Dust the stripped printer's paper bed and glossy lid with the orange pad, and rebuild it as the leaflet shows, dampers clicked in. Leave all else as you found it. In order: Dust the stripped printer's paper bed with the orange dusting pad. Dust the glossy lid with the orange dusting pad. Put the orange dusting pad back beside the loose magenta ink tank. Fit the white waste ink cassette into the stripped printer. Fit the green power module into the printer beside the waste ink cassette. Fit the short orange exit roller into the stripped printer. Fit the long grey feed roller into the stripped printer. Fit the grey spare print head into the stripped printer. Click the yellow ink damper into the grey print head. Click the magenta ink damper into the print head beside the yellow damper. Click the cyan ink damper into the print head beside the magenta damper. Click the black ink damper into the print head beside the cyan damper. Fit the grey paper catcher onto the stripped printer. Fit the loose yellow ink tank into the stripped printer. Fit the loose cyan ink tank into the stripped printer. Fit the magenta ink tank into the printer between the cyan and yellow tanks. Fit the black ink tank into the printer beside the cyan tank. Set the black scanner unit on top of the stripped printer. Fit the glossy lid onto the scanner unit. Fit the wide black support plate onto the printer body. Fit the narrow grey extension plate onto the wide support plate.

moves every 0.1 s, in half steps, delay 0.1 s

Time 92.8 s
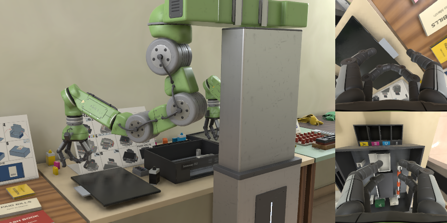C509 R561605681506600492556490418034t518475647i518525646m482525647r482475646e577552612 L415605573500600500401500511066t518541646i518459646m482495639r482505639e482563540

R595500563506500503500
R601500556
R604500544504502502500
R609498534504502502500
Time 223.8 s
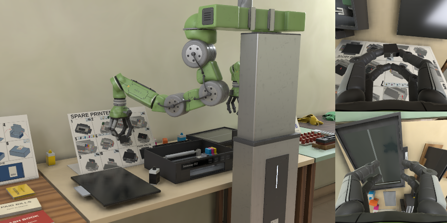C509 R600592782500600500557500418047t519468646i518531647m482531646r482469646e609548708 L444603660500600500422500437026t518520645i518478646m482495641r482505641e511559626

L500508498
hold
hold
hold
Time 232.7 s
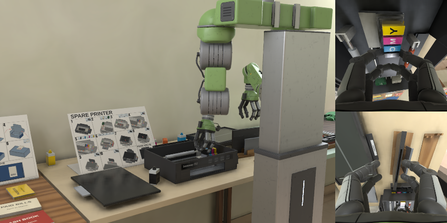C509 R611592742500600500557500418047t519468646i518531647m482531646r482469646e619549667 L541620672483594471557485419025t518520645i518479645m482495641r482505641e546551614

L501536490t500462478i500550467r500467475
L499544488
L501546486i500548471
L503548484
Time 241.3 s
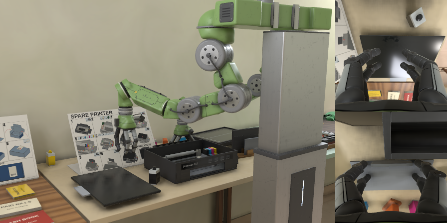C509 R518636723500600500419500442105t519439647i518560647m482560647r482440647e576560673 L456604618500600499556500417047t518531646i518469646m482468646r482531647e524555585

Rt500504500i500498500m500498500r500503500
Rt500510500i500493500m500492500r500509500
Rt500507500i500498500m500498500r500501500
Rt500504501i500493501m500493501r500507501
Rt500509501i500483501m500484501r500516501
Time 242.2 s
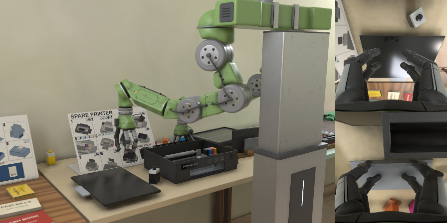C509 R518636723499600500419500442084t519451647i518551647m482528646r482472646e576560673 L456604618500600499556500417047t518531646i518469646m482468646r482531647e524555585

R514500505t500514499i500481498m500503500r500497500
R521500512t500510499i500484499m500510501r500491501
R532498519t500507500i500487500m500512502r500488502
R538498524500502500500t500506500i500489500m500511501r500490501
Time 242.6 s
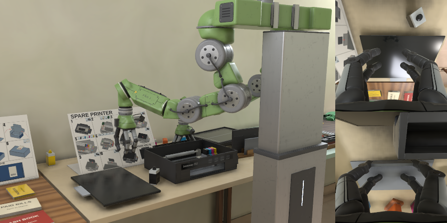C509 R521636725500600500419500442085t519451647i518552647m482535646r482466646e578561674 L456604618500600499556500417047t518531646i518469646m482468646r482531647e524555585

R532498521t500505500i500491500m500508500r500492500
R525500516t500504500i500492500m500507500r500494500
R515498509t500503500i500493500
R510498505t500504500m500504500r500496500
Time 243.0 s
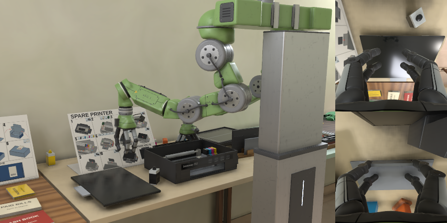C509 R526636729500600500418500442086t519451646i518553646m482543647r482459646e581562675 L456604618500600499556500417047t518531646i518469646m482468646r482531647e524555585

R504498500498500500500t500504500
Ri500494500m500503500r500497500
Rt500504500
Rt500503500
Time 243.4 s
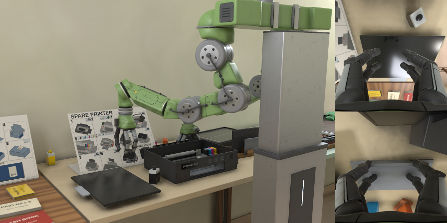C509 R526636729500600500418500442087t519450646i518553646m482546647r482456646e581561675 L456604618500600499556500417047t518531646i518469646m482468646r482531647e524555585

Ri500496500
Rt500501500i500499500r500499500
Rt500499500i500501500
Ri500501500m500501500r500499500
Rt500498500i500502500m500502500r500498500
Rt500498500i500503500m500503500r500497500
Rt500495500i500506500m500508500r500492500
Rt500494500i500507500m500510500r500488500
Rt500496500i500503500
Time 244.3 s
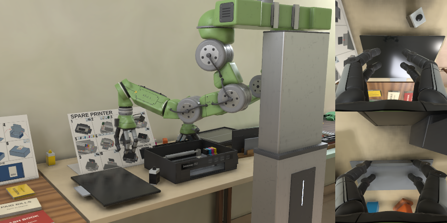C509 R526636729500600499418500442097t519445646i518558646m482551647r482450647e581561675 L456604618500600499556500417047t518531646i518469646m482468646r482531647e524555585

Ri500499500
Ri500497500
hold
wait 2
R504488498 L509498511t500498500i500502500m500503500r500497500
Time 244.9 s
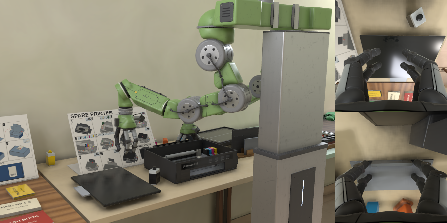C509 R526636729500600499418500442099t519442646i518558646m482557647r482443646e581561676 L456604618500600499556500417047t518531646i518469646m482468646r482531647e524555585

R508474501 L520500524t500492500i500508500m500508500r500491500
R524460502 L536502547502498500500t500491500i500508500m500509500
R544450506 L550502567504498498500t500490498i500515497m500515497r500485496
R570450508500500500500 L561502584t500499500i500501500m500501500r500498500
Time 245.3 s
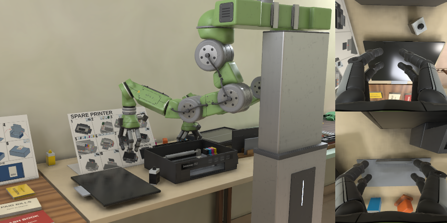C509 R531629730500600500418500442099t519442646i518558646m482557647r482443646e584563674 L462604627500600500557500418028t518522646i518478646m482478646r482521646e526555586

R589452514 L566502592504500498500t500498501i500503501m500502501r500498501
R601456515 L567504597t500488496i500517494m500517494r500483494
R601454515 L568504595504500498500t500499500i500500501m500501500r500499500
R601456513 L566504594506500499500t500494498i500508497m500508497r500492497
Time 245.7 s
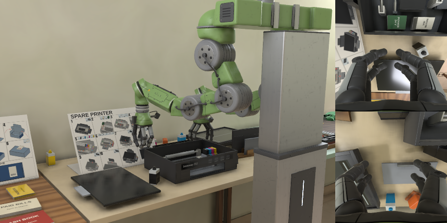C509 R549620733499600500418499442099t519442646i518558646m482557647r482443646e595567671 L475605646500600502557501418010t518514644i518488643m482489643r482510643e528554590

R601454513 L566504594t500505502i500492503m500492503r500509503
R601456513 L566504594504500498500t500503502
R601454515 L566504594506498499500
R601456515 L564504594
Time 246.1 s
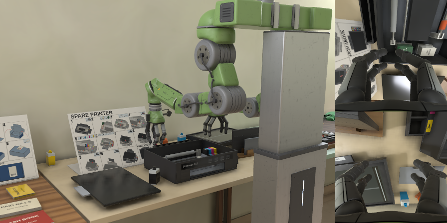C509 R569611736499600500418499442099t519442646i518558646m482557647r482443646e605566669 L488606666501600504557503418021t518519647i518482646m482482646r482518646e529553598

R601454515 L564504594506500499500
R601456515 L563502596
R601454515500500498500 L566504594506500499500
R601456513 L566504594
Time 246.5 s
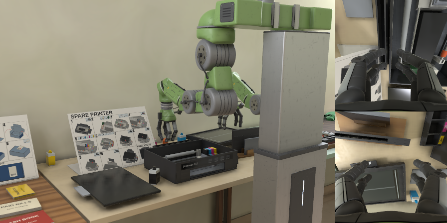C509 R590602739499600500418499442099t519442646i518558646m482557647r482443646e612562668 L502608686502600507557505418022t518519647i518481646m482481646r482519646e529551610

R597456513e532454501 L564504592506500499500e506514569
R583462512e526452500 L564502594e507508573
R564470508e520462504 L564502594506498499500e511492573
R542480504e512476505 L562502594506498499500e513474576
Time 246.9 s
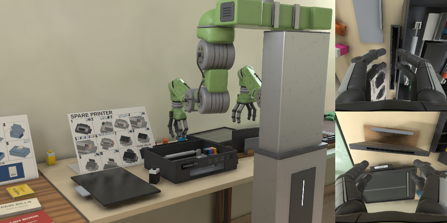C509 R607594742499600500418499442099t519442646i518558646m482557647r482443646e618554668 L515609705502600509558506419022t518519647i518481646m482481646r482519646e532550624

R526488500e506482503 L560506592506500499500e515470576
R514492499 L555512583
R508494499 L546522570506500499500
L530540545
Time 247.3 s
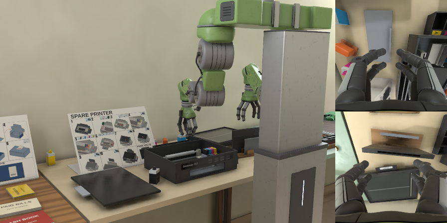C509 R611593742500600500418500442099t519442646i518558646m482557647r482443646e619551668 L527612723503599511558507419022t518519647i518481646m482481646r482519646e535544639

L514552521
L502548504
L496532498
L496518496
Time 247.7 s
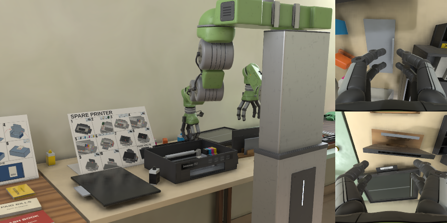C509 R611593742500600500418500442099t519442646i518558646m482557647r482443646e619551668 L529620726503599512558508419022t518519647i518481646m482481646r482519646e536544643

L498510496
hold
hold
hold
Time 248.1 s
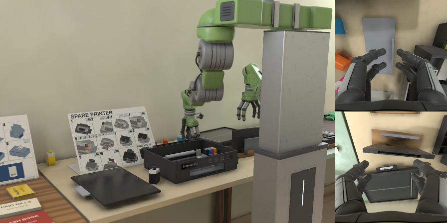C509 R611593742500600500418500442099t519442646i518558646m482557647r482443646e619551668 L529622726503599512558508419022t518519647i518481646m482481646r482519646e536545642

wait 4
R496498496 L496498496
L497498494
hold
hold
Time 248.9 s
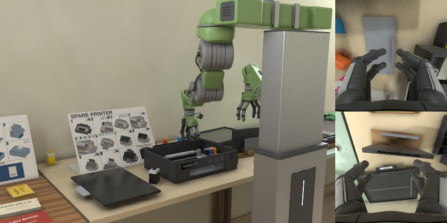C509 R610593742500600500418500442099t519442646i518558646m482557647r482443646e619551668 L529622726503599513558508419022t518519647i518481646m482481646r482519646e535546642

hold
R500498496 L500510496
L498526496
L499546494500502500500
L497556494
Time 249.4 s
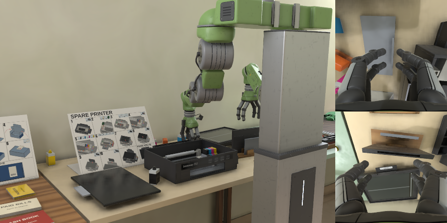C509 R610593742500600500418500442099t519442646i518558646m482557647r482443646e619551668 L529625725503599512558508419022t518519647i518481646m482481646r482519646e535546642

L499550492
L499532494
L500516496
L500510496
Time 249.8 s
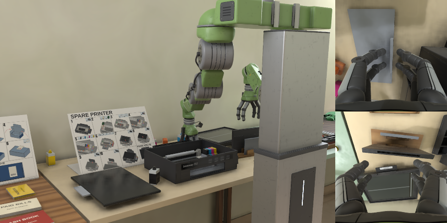C509 R610593742500600500418500442099t519442646i518558646m482557647r482443646e619551668 L528635725504599512558508419022t518519647i518481646m482481646r482519646e535547644

hold
hold
Lm500499501
hold
Lt500497500i500502500m500501501r500498500
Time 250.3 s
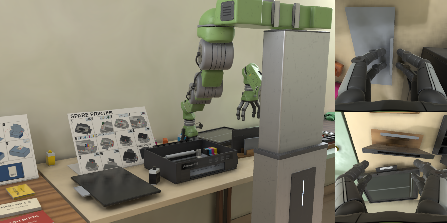C509 R610592742500600500418500442099t519442646i518558646m482557647r482443646e619551668 L528636725503599512558508419022t518519647i518481646m482481646r482519646e535547645

Lt500494499i500504500m500504500r500496500
Lt500494500i500504500
Lt500495500i500505500m500505500r500496500
Lt500496500i500504500r500496500
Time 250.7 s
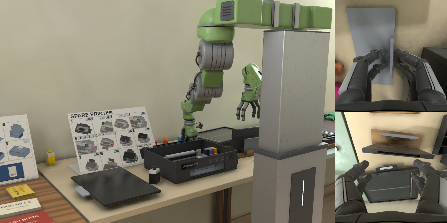C509 R610593742500600500418500442099t519442646i518558646m482557647r482443646e619551668 L528636725503599513558509419012t518513647i518485646m482484646r482515646e535547645

Lt500495500i500505500m500504500r500496500
Lt501500500i500505500m500505500r500496500
Lt500501500i500505500r500496500
Li500505500m500505500r500496500
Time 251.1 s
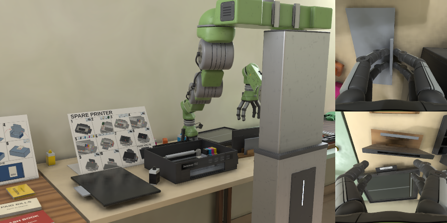C509 R610592742500600500418500442099t519442646i518558646m482557647r482443646e619551668 L528636725503599513557509419006t519512647i518490647m482488646r482512647e535547645

Li500500499m500505500r500501500
Li500499499m500505500
Lm500505500r500500499
Lm500505500
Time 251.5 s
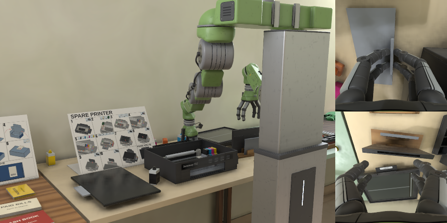C509 R610593742500600500418500442099t519442646i518558646m482557647r482443646e619551668 L528636725503599513557509419007t518513647i518490646m482491647r482513647e535547645

Lt500493497i500508497m500508496r500491496
Lt500480490i500525487m500525485r500473486
Lt500471482i500537474m500538472r500460473
L501500494t500469480i500539470m500541468r500458469
L501492494t500470481m500540469r500459470
L501480494r500460471
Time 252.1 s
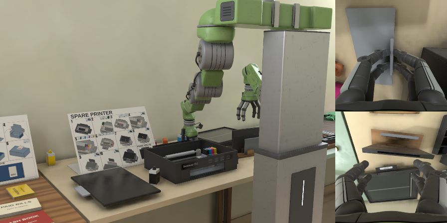C509 R610593742500600500418500442099t519442646i518558646m482557647r482443646e619551668 L528636725503599512557508419000t518509645i518493645m482493645r482510645e535548645

L500464496t500471482
L500456498
L498462496
L500472498
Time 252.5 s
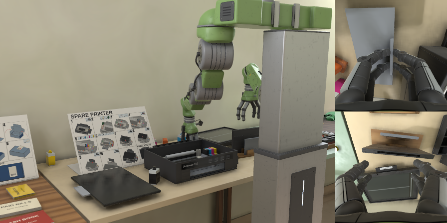C509 R610593742500600500418500442099t519442646i518558646m482557647r482443646e619551668 L528631725503599512558508419000t518509645i518493645m482493645r482510645e535547643

L500484496
L500488498
hold
hold
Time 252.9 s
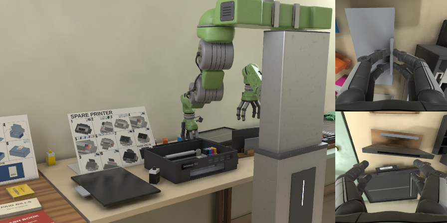C509 R610593742500600500418500442099t519442646i518558646m482557647r482443646e619551668 L528627725504599512558508419000t518509645i518493645m482493645r482510645e535547642

hold
L500484496
L500468498
L500442498e500492496
L501422494
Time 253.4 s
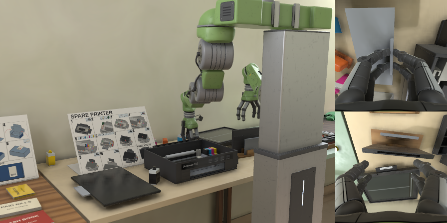C509 R610593742500600500418500442099t519442646i518558646m482557647r482443646e619551668 L528624725503599512558508419000t518509645i518493645m482493645r482510645e535546641

L504420478
L510434459
L519462429
L527484406
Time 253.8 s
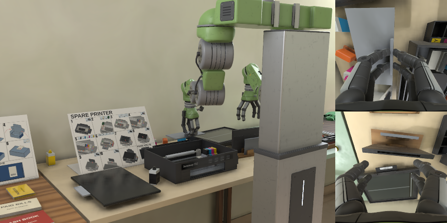C509 R610593742500600500418500442099t519442646i518558646m482557647r482443646e619551668 L529610721503599513558509419000t518509645i518493645m482493645r482510645e536546636

L530498388
L531498384i500540469
L533500387
L533502387e515524401
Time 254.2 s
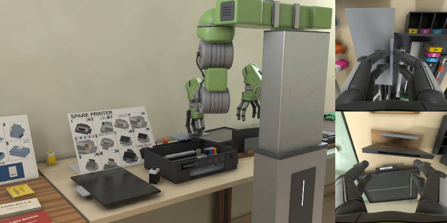C509 R610592742500600500418500442099t519442646i518558646m482557647r482443646e619551668 L535607701503599514558509419000t518509645i518493645m482493645r482510645e539553616

L533502387496502500500e513522399
L533500385e512518397
L533500385e510518396
Re500500502 L531502386e505524398
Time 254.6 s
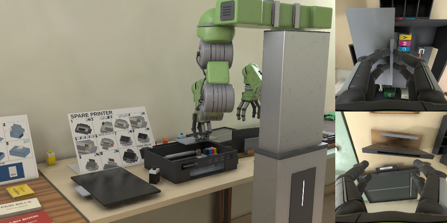C509 R610593742500600500418500442099t519442646i518558646m482557647r482443646e619551668 L542607676503599513557509418000t518509645i518493645m482493645r482510645e543558589

Re500498500 L533502387e503520398
L533500387
L533500385
L533502385
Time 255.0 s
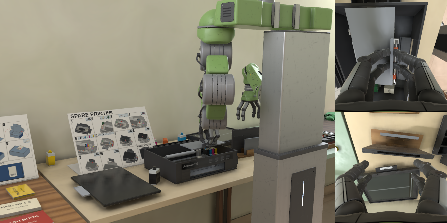C509 R610592742500600500418500442099t519442646i518558646m482557647r482443646e619551668 L548607656503599513557509418000t518509645i518493645m482493645r482510645e543561573

L533502387
L531502386
L531502386
L530506390
